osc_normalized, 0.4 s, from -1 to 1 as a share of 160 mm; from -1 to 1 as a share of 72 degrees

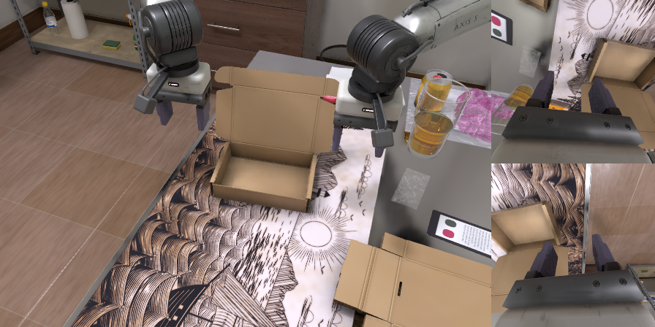R 638 -134 155, 0 0 -100, 9 -100 0, 60. L 613 174 154, 0 0 -100, 8 -100 0, 60. Base. Camera 1160 153 605, -68 -22 -70, -31 95 0

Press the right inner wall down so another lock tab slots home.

[0.000, 0.000, 0.000, 0.000, 0.000, 0.000, -0.28, 0.004, -0.008, 0.004, 0.000, 0.000, 0.000, -0.27, 0.000, 0.000, 0.000]
